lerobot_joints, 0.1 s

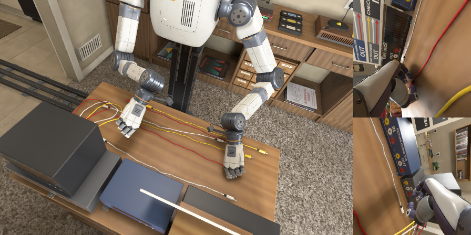R joints 27 2 -49 100 -21 -95 14, 537 -37 901, 16 -50 -85, 95 30 0, 5, tips 17 32 107, 18 61 108, 6 44 74, -10 40 66, -21 39 59. L joints -5 43 -14 107 -4 -63 18, 476 437 801, 3 56 -83, -100 6 0, 9, tips 17 -30 107, 18 -64 108, 6 -43 74, -10 -40 66, -21 -39 59. Torso joints 750. Camera 900 251 1572, -60 -15 -79, -36 93 10
{"right_j1.pos": 26.9, "right_j2.pos": 2.0, "right_j3.pos": -48.6, "right_j4.pos": 100.3, "right_j5.pos": -21.5, "right_j6.pos": -95.5, "right_j7.pos": 14.0, "right_grip.pos": 5, "right_thumb_x.pos": 17.4, "right_thumb_y.pos": 32.4, "right_thumb_z.pos": 106.5, "right_index_x.pos": 18.2, "right_index_y.pos": 61.5, "right_index_z.pos": 108.1, "right_middle_x.pos": 6.3, "right_middle_y.pos": 43.6, "right_middle_z.pos": 74.2, "right_ring_x.pos": -10.2, "right_ring_y.pos": 40.2, "right_ring_z.pos": 66.1, "right_little_x.pos": -21.2, "right_little_y.pos": 39.1, "right_little_z.pos": 59.4, "left_j1.pos": -5.5, "left_j2.pos": 43.1, "left_j3.pos": -14.2, "left_j4.pos": 106.8, "left_j5.pos": -3.9, "left_j6.pos": -62.8, "left_j7.pos": 18.1, "left_grip.pos": 9, "left_thumb_x.pos": 17.4, "left_thumb_y.pos": -30.0, "left_thumb_z.pos": 106.7, "left_index_x.pos": 18.0, "left_index_y.pos": -64.1, "left_index_z.pos": 107.7, "left_middle_x.pos": 6.2, "left_middle_y.pos": -43.5, "left_middle_z.pos": 74.4, "left_ring_x.pos": -9.8, "left_ring_y.pos": -40.3, "left_ring_z.pos": 65.8, "left_little_x.pos": -21.0, "left_little_y.pos": -38.9, "left_little_z.pos": 59.4, "t1.pos": 750.4}

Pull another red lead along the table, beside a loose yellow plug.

{"right_j1.pos": 26.9, "right_j2.pos": 2.0, "right_j3.pos": -48.6, "right_j4.pos": 100.3, "right_j5.pos": -21.5, "right_j6.pos": -95.5, "right_j7.pos": 14.0, "right_grip.pos": 5, "right_thumb_x.pos": 17.3, "right_thumb_y.pos": 32.3, "right_thumb_z.pos": 106.5, "right_index_x.pos": 18.1, "right_index_y.pos": 61.7, "right_index_z.pos": 107.8, "right_middle_x.pos": 6.3, "right_middle_y.pos": 43.8, "right_middle_z.pos": 73.9, "right_ring_x.pos": -10.3, "right_ring_y.pos": 40.6, "right_ring_z.pos": 65.9, "right_little_x.pos": -20.9, "right_little_y.pos": 39.0, "right_little_z.pos": 59.4, "left_j1.pos": -5.5, "left_j2.pos": 43.2, "left_j3.pos": -14.2, "left_j4.pos": 106.8, "left_j5.pos": -3.9, "left_j6.pos": -62.7, "left_j7.pos": 18.1, "left_grip.pos": 9, "left_thumb_x.pos": 17.4, "left_thumb_y.pos": -31.7, "left_thumb_z.pos": 106.7, "left_index_x.pos": 18.0, "left_index_y.pos": -61.6, "left_index_z.pos": 107.7, "left_middle_x.pos": 6.1, "left_middle_y.pos": -44.0, "left_middle_z.pos": 74.2, "left_ring_x.pos": -9.8, "left_ring_y.pos": -40.4, "left_ring_z.pos": 65.6, "left_little_x.pos": -21.2, "left_little_y.pos": -39.3, "left_little_z.pos": 59.0, "t1.pos": 750.4}
